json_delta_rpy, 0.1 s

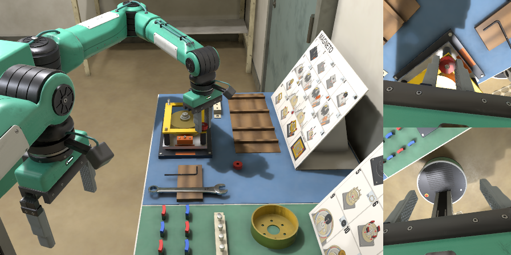R 403 -130 284, 0 0 -100, 0 -100 0, 110. L 449 436 86, 0 0 -100, -51 -86 0, 27. Base. Camera 730 -471 731, -27 78 -57, 95 31 -2

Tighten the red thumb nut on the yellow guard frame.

{"left": {"rotation": {"roll": 0.0, "pitch": 0.0, "yaw": -12.5}, "grip": 0.00}}
